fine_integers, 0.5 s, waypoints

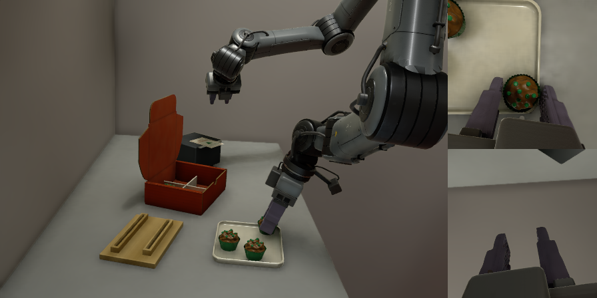R 500 -305 194, 33 -71 -62, 89 46 -6, 34. L 233 116 31, 34 3 -94, 9 -100 0, 46. Base. Camera 71 1015 475, 28 -91 -30, -95 -31 6
50044,-30544,19421,11776,20084,-6431,3422,23301,11577,3055,-30731,-1322,-5407,4613,0,0,0

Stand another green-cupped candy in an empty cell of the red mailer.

50014,-30527,19336,11767,20112,-6380,3422,23308,11571,3073,-30734,-1331,-5410,3826,4,-17,2
